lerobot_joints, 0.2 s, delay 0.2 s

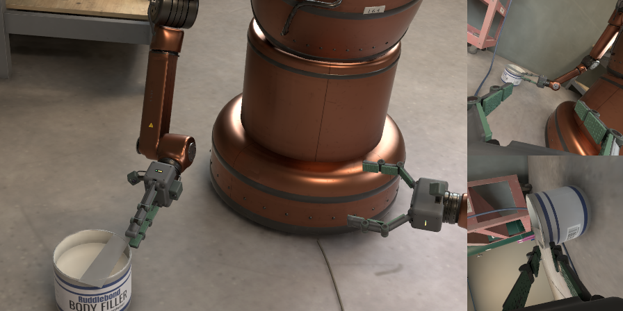R joints -3 20 -10 62 -138 -45 -98, 448 -408 141, 93 -27 -26, -25 8 -97, 25. L joints 28 33 -21 90 115 -81 97, 466 54 319, -30 -95 -11, -92 26 29, 138. Torso joints 18. Camera 1777 -225 1271, -83 1 -56, -3 100 7
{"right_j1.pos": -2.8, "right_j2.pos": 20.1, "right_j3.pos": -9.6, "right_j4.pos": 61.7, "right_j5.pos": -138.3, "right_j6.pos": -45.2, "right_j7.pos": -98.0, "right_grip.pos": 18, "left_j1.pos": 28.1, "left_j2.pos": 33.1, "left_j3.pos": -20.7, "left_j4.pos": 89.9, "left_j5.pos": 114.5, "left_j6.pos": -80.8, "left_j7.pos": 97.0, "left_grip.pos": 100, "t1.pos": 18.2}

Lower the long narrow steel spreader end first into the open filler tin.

{"right_j1.pos": -2.8, "right_j2.pos": 20.2, "right_j3.pos": -9.6, "right_j4.pos": 61.7, "right_j5.pos": -138.3, "right_j6.pos": -45.2, "right_j7.pos": -98.0, "right_grip.pos": 0, "left_j1.pos": 28.1, "left_j2.pos": 33.1, "left_j3.pos": -20.7, "left_j4.pos": 89.9, "left_j5.pos": 114.5, "left_j6.pos": -80.8, "left_j7.pos": 97.0, "left_grip.pos": 100, "t1.pos": 18.2}
